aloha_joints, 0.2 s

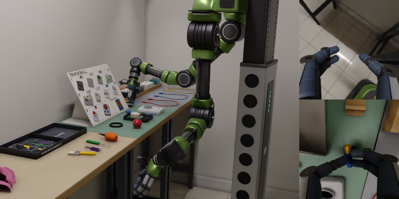R joints 1 37 67 42 -109 81, 676 -156 827, 9 3 -100, 31 -95 0, 5, tips 0 -10 127, 12 12 131, -12 12 130. L joints 93 -11 97 49 -101 27, 211 552 659, 44 37 -82, 64 -77 0, 44, tips 0 31 145, 12 -30 147, -12 -30 146. Torso joints 540. Base. Camera -529 1839 1379, 46 -86 -22, -88 -48 2
[1.617, -0.192, 1.685, 0.854, -1.769, 0.480, 0.35, 0.000, 0.031, 0.145, 0.012, -0.030, 0.147, -0.012, -0.030, 0.146, 0.016, 0.640, 1.177, 0.729, -1.898, 1.421, 0.04, 0.000, -0.010, 0.127, 0.012, 0.012, 0.131, -0.012, 0.012, 0.130, 0.540, 0.000, 0.000, 0.000]

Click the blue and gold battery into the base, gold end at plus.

[1.617, -0.192, 1.685, 0.853, -1.769, 0.480, 0.35, 0.000, 0.031, 0.145, 0.012, -0.030, 0.147, -0.012, -0.030, 0.146, 0.021, 0.507, 1.415, 0.701, -1.911, 1.143, 0.00, 0.000, -0.001, 0.122, 0.012, 0.002, 0.125, -0.012, 0.002, 0.124, 0.540, 0.000, 0.000, 0.000]
